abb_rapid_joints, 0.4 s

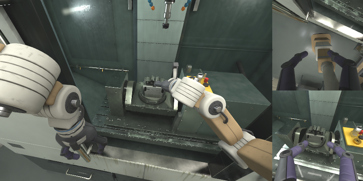R joints 30 25 -25 130 -19 -100 150, 502 -280 1291, 84 -22 -50, -25 -97 0, 53, tips 0 -35 146, 0 34 147. L joints 124 4 -111 117 -58 22 -67, 295 80 1231, 0 0 -100, 0 -100 0, 55, tips 0 36 146, 0 -36 146. Torso joints 748. Base. Head -15 40. Camera 101 -24 1627, 74 -20 -65, -26 -97 0
T_ROB_R: MoveAbsJ [29.6,24.9,-24.6,130.1,-19.1,-100.3,149.9], vmax, fine, tool0;
T_ROB_R: g_MoveTo 52.8;
T_ROB_R: Set_thumb [0.0,-34.9,146.3];
T_ROB_R: Set_index [0.0,34.4,146.8];
T_ROB_L: MoveAbsJ [124.4,4.0,-110.7,117.2,-58.5,22.2,-66.8], vmax, fine, tool0;
T_ROB_L: g_MoveTo 54.9;
T_ROB_L: Set_thumb [0.0,35.9,145.7];
T_ROB_L: Set_index [0.0,-35.6,146.2];
Set_torso [747.9];
Set_base [0.0,0.0,0.0];
Set_head [-15.0,39.9];

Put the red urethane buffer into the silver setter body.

T_ROB_R: MoveAbsJ [29.7,24.8,-24.8,130.4,-19.2,-100.6,150.1], vmax, fine, tool0;
T_ROB_R: g_MoveTo 53.1;
T_ROB_R: Set_thumb [0.0,-34.7,146.6];
T_ROB_R: Set_index [0.0,34.9,147.0];
T_ROB_L: MoveAbsJ [124.5,4.2,-110.5,117.7,-58.5,22.0,-66.5], vmax, fine, tool0;
T_ROB_L: g_MoveTo 55.0;
T_ROB_L: Set_thumb [0.0,36.1,145.8];
T_ROB_L: Set_index [0.0,-36.0,146.2];
Set_base [16.9,-7.4,0.0];
